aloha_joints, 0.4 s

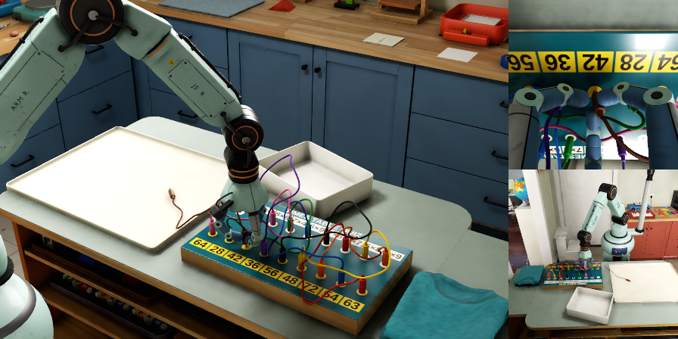R joints 38 31 103 9 38 -104, 372 -307 861, 1 -1 -100, 50 87 0, 12, tips 0 -14 133, 13 6 132, -12 7 133. Torso joints 248. Base. Camera -552 -984 1669, 71 50 -49, 57 -82 -2
[0.659, 0.545, 1.806, 0.158, 0.661, -1.823, 0.09, 0.000, -0.014, 0.133, 0.013, 0.006, 0.132, -0.012, 0.007, 0.133, 0.248, 0.000, 0.000, 0.000]

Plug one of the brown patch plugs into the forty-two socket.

[0.659, 0.553, 1.804, 0.159, 0.657, -1.825, 0.00, 0.000, -0.014, 0.133, 0.006, 0.007, 0.130, -0.006, 0.007, 0.129, 0.248, 0.000, 0.000, 0.000]
